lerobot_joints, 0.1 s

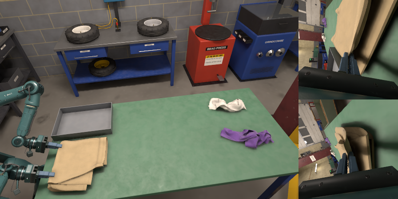R joints 91 35 -124 135 7 -92 30, 446 -128 890, 89 -2 -46, -46 3 -89, 6. L joints 99 14 -128 127 -161 92 41, 450 47 889, 89 -4 -46, -46 1 -89, 4. Torso joints 346. Base. Camera 932 -639 1823, 7 72 -69, 99 -15 -5
{"right_j1.pos": 91.2, "right_j2.pos": 34.5, "right_j3.pos": -124.3, "right_j4.pos": 134.8, "right_j5.pos": 7.2, "right_j6.pos": -92.3, "right_j7.pos": 29.7, "right_grip.pos": 6, "left_j1.pos": 98.7, "left_j2.pos": 13.5, "left_j3.pos": -127.9, "left_j4.pos": 126.9, "left_j5.pos": -161.1, "left_j6.pos": 92.2, "left_j7.pos": 40.6, "left_grip.pos": 4, "t1.pos": 345.6, "forward.pos": 0.0, "left.pos": 0.0, "turn_left.pos": 0.0}

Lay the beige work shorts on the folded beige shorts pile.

{"right_j1.pos": 89.7, "right_j2.pos": 33.4, "right_j3.pos": -125.9, "right_j4.pos": 134.9, "right_j5.pos": 4.7, "right_j6.pos": -94.2, "right_j7.pos": 31.3, "right_grip.pos": 4, "left_j1.pos": 97.1, "left_j2.pos": 12.5, "left_j3.pos": -129.0, "left_j4.pos": 126.9, "left_j5.pos": -162.6, "left_j6.pos": 94.0, "left_j7.pos": 41.7, "left_grip.pos": 0, "t1.pos": 345.0, "forward.pos": -0.1, "left.pos": 0.2, "turn_left.pos": 0.0}
